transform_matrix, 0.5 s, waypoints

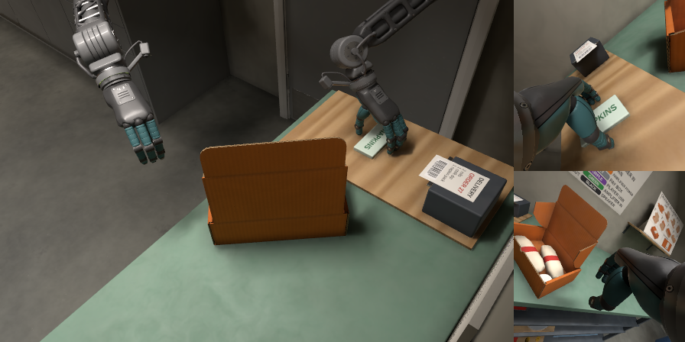R 585 -145 1008, 21 15 -97, 79 56 26, 40, tips 15 19 124, 21 74 125, 4 74 125, -12 74 121. L 368 313 843, 2 3 -100, -64 -77 -4, 81, tips 14 2 124, 21 -94 126, 4 -94 125, -13 -96 122. Base. Camera 1167 186 1608, -66 -15 -74, -13 99 -8
right matrix: -0.581 0.787 0.209 0.585 0.814 0.560 0.153 -0.145 0.003 0.259 -0.966 1.008; gripper: 0.040; thumb: 0.015 0.019 0.124; index: 0.021 0.074 0.125; middle: 0.004 0.074 0.125; ring: -0.012 0.074 0.121
left matrix: 0.766 -0.642 0.021 0.368 -0.642 -0.766 0.030 0.313 -0.003 -0.036 -0.999 0.843; gripper: 0.081; thumb: 0.014 0.002 0.124; index: 0.021 -0.094 0.126; middle: 0.004 -0.094 0.125; ring: -0.013 -0.096 0.122
base: 0.000 0.000 0.000

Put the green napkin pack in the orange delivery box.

right matrix: -0.581 0.787 0.209 0.584 0.814 0.560 0.153 -0.145 0.003 0.259 -0.966 1.008; thumb: 0.015 0.020 0.124; index: 0.022 0.074 0.126; ring: -0.012 0.075 0.121
left matrix: 0.766 -0.642 0.021 0.368 -0.642 -0.766 0.030 0.313 -0.003 -0.037 -0.999 0.842; gripper: 0.051; thumb: 0.015 -0.014 0.124; index: 0.021 -0.078 0.126; middle: 0.004 -0.077 0.125; ring: -0.013 -0.078 0.122
